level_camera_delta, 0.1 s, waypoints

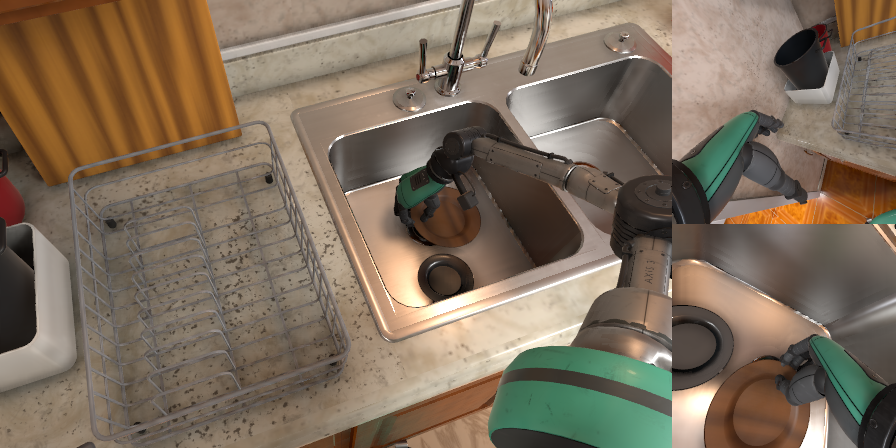R 170 890 557, 26 97 2, -96 26 -8, 3, tips 17 42 121, 23 61 124, 4 59 123, -13 60 121, -27 62 109. L -254 462 -14, 0 100 0, 90 0 -43, 96, tips 15 12 123, 21 -106 124, 4 -106 125, -13 -107 122, -28 -104 102. Camera 914, -1 85 52, 100 1 0

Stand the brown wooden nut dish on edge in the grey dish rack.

R504493500500500501497t502521490i498481492m500497499r500497499l500500500 L501500500500500501500
